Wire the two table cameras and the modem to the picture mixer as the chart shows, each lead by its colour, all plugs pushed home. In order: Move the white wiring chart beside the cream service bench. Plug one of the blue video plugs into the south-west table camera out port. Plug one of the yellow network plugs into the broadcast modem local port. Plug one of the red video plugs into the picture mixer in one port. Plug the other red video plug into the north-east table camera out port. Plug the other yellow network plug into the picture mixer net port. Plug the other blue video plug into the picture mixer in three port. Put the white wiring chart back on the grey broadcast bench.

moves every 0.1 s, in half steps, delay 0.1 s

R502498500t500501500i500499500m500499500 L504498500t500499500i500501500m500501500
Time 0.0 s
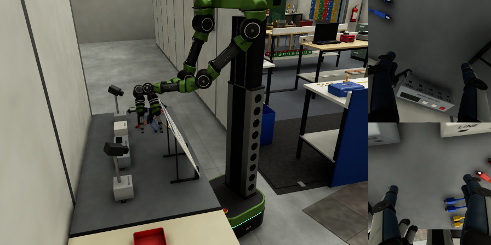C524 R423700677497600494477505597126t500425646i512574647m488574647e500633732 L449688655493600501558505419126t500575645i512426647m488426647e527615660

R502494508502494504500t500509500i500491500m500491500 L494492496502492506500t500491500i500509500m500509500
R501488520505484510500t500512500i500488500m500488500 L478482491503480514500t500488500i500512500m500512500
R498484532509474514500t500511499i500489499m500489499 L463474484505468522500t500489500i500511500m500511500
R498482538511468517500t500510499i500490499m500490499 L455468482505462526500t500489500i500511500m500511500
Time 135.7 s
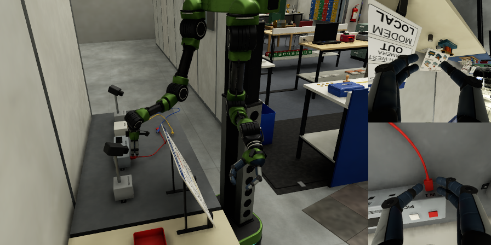C524 R425701600493599491519493402026t500478645i512521646m488521646e487631651 L550663471448557437577500436044t500531645i512470646m488470647e565638604

R560450517491500538500
R564448519491500542500
R554456515491500536500
R534472509495500524500t500499500
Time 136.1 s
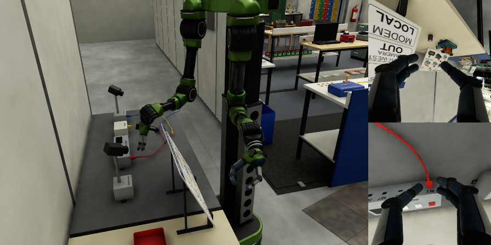C524 R435692602469594486521492403027t500478645i512522646m488521646e503638665 L550663471448557437577500436044t500531645i512470646m488470647e565638604

hold
hold
R502498502
hold
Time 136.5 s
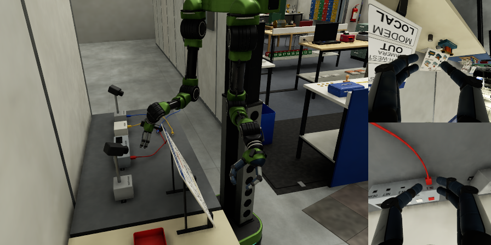C524 R436691602465592485522492403028t500477645i512522646m488521646e505638667 L550663471448557437577500436044t500531645i512470646m488470647e565638604

hold
hold
hold
R506496508496500498500t500492500i500508500m500509500 L529498471502492500500
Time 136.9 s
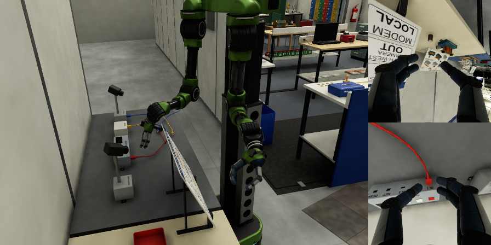C524 R437690602465592485522492403028t500477645i512522646m488521646e505639668 L550663471448557437577500436044t500531645i512470646m488470647e565638604

R512494514494500498500 L557498441502484498500
R516490518492498498500i500507500m500507500 L582498422504476498500
R518490518492498498500 L594498422504472498500
R518488520490498496500 L605498434504470498500
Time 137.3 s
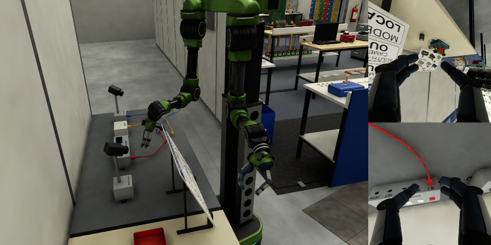C524 R439689604466592481522488403044t500469645i512529646m488530647e507639671 L561663461455559433583500445044t500531645i512470646m488470647e564639593

R518490522490498496500 L613498449502470498500
R518488522490498496500 L617498473500468498500
R519490524492498496500 L620498499500466498500
R519488524492498498500 L617498527498466500500
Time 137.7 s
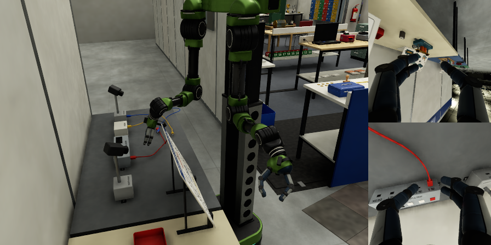C524 R442688607468592476523483404044t500469645i512530646m488530647e510640676 L580663454468560426592500460044t500531645i512470646m488470647e565640586

R518490522492498498500 L611498552498466500500
R518490522490498498500 L604498572496466500500
R516490522490498496500 L590498582496468500500
R512492516 L561498565496476500500
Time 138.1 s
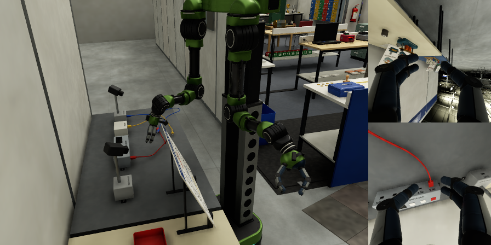C524 R444686610469591472524478405044t500469645i512530646m488530647e512640680 L596663462480559421597500476044t500531645i512470646m488470647e563640590

L533498537
hold
hold
hold
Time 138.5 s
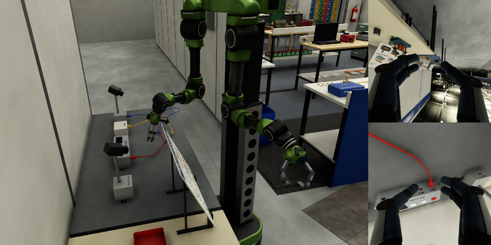C524 R445686611471591469524476406044t500469645i512530646m488530647e514640683 L602663468486557419599500483044t500531645i512470646m488470647e560639596

hold
B500497498
B500488492
B500475484
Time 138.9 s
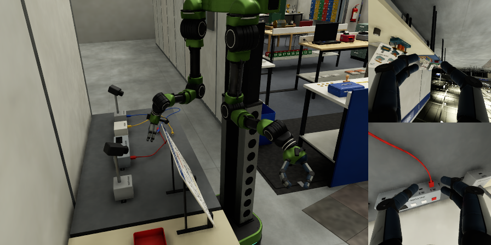C524 R444685613470591470523477406044t500469645i512530646m488530647e513640685 L600664468486558420598500482044t500531645i512470646m488470647e559639598

B500463476
B500452470
B500444465
B500440462
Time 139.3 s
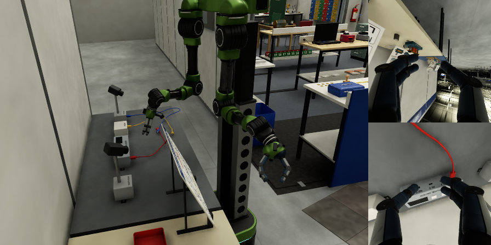C524 R433686642468591473514476404044t500469645i512530646m488530647e509640707 L574663484479557421597500474044t500531645i512470646m488470647e546639616

L504500502 B499439460
B499440461
B499445464
B500452469
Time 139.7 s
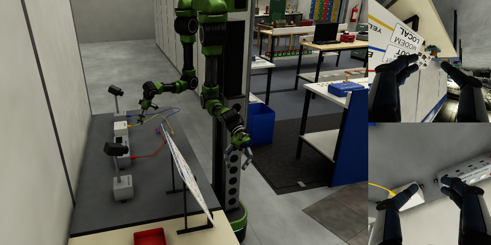C524 R422686681465591476503476403044t500469645i512530646m488530647e505640735 L544662507470557424593500463044t500531645i512470646m488470647e531639640

R503498497 B500461475
B500472482
B500485490
hold
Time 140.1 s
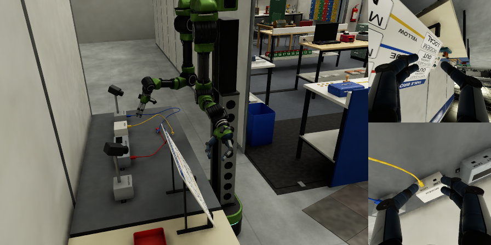C524 R418686701464591478497475403044t500469645i512530646m488530647e504640750 L530662520465557426591500458044t500531645i512470646m488470647e525639653

hold
hold
hold
hold
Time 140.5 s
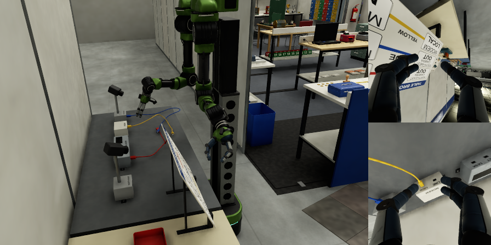C524 R419685698464591479497476403044t500469645i512530646m488530647e504640749 L531663518465558426590500457044t500531645i512470646m488470647e525639653

hold
hold
hold
hold
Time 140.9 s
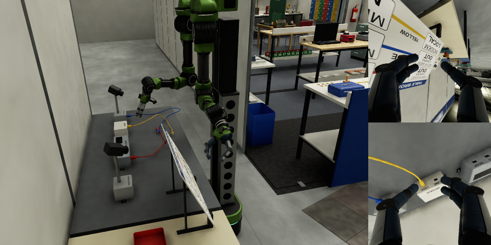C524 R418686700464591479497476403044t500469645i512530646m488530647e504640749 L530662519465557426590500457044t500531645i512470646m488470647e525639653

R511504496506486500500
R520512498515472500500
R527518498518462499500
R531520499520456498500
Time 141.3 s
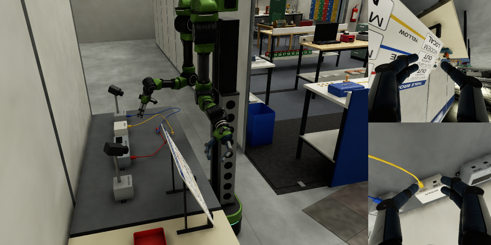C524 R421687699466592480509482402044t500469645i512530646m488530647e505640751 L531663519465557426590500457044t500531645i512470646m488470647e525639653

R530520497520456498500
R530520497520454498500
R530520495518454497500
R530520497518454497500
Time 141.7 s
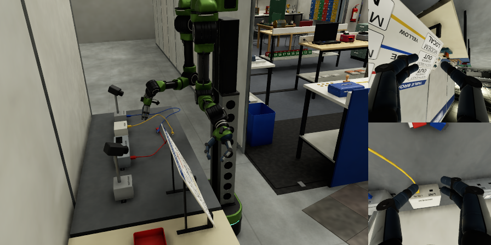C524 R426691698473595483534493406044t500469645i512530646m488530647e507640753 L531663519465557426590500457044t500531645i512470646m488470647e525639653

R530518495516454497500
R530518497516454497500
R530520497515454495500
R530520497515454495500
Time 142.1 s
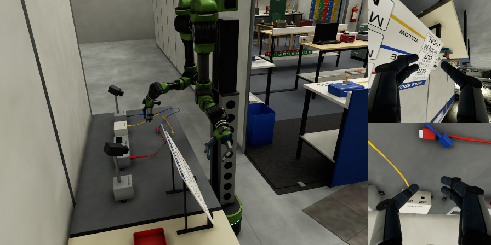C524 R431694697479597485557500418044t500469645i512530646m488530647e509639756 L531663519465557426590500457044t500531645i512470646m488470647e525639653

R530520495513454496500
R530520497513452496500
R530520497511452495500
R530520497511452495500
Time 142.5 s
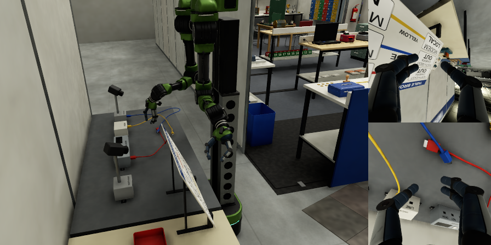C524 R436697697485598488577504436044t500469645i512530646m488530647e511639759 L531663519465557426590500457044t500531645i512470646m488470647e525639653

R530520497510452493500
R530520495510452493500
R530520495508452493500
R530520495508452493500
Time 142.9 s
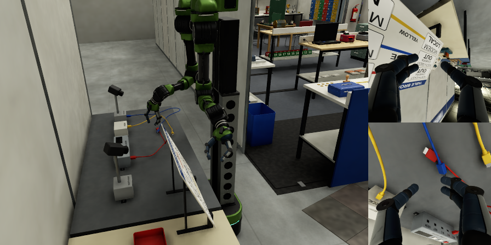C524 R441701696492599491592504460044t500469645i512530646m488530647e513638762 L531663519465557426590500457044t500531645i512470646m488470647e525639653

R530520497506452494500
R528520496506454492500
R524516497505462494500
R518512499503472495500
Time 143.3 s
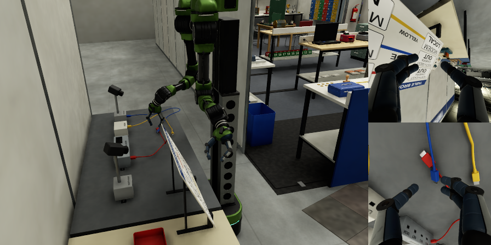C524 R445704695498600494599501485044t500469645i512530646m488530647e514638765 L531663519465557426590500457044t500531645i512470646m488470647e525639653

R513508500501484498500
hold
hold
hold
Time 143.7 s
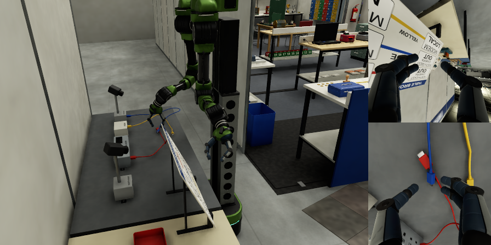C524 R447705695500600495600500492044t500469645i512530646m488530647e515637765 L531663519465557426590500457044t500531645i512470646m488470647e525639653

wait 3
R499510502502506487500t500504500i500495500m500495500
R498522501503512474500
R498528501503514470500t500504500m500495500
R498530501504512472500t500504500i500496500m500496500
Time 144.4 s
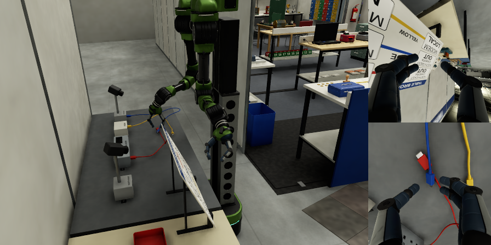C524 R447708695508600496599492488037t500472645i512526646m488526647e513638761 L531663519465557426590500457044t500531645i512470646m488470647e525639653

R501530502502508480500i500498500
R501528502502506487500t500511497i500491498m500491498
R503528503t500502500i500498500m500498500
R501526502t500508498i500493498m500493498
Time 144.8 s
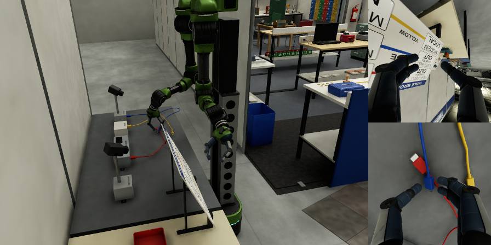C524 R447712695519598497597481483024t500480644i512520646m488520646e510639757 L531663519465557426590500457044t500531645i512470646m488470647e525639653

R501518502500500500500t500496502i500503501m500504501
Rm500504501
hold
hold
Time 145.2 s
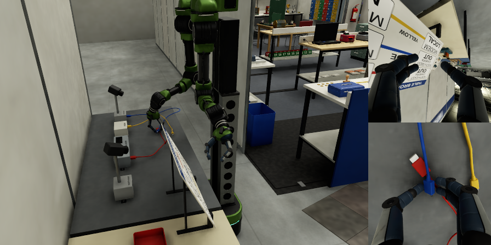C524 R447715695519598497597481483027t500478645i512522646m488522646e510639756 L531663519465557426590500457044t500531645i512470646m488470647e525639653

Rt500497500
Rt500504500i500496500m500495500
hold
Ri500496500m500495500
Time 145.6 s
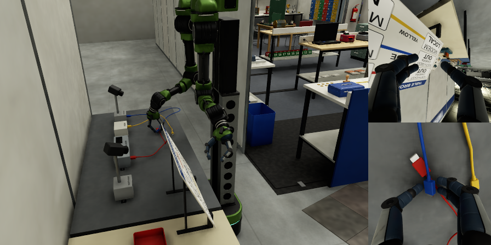C524 R447715695519598497597481483025t500479645i512521646m488521647e510639756 L531663519465557426590500457044t500531645i512470646m488470647e525639653

Rt500501500i500496500m500495500
Rt500501500i500499500m500498500
Rt500507498i500494498m500494498
Rt500513495i500491497m500491496
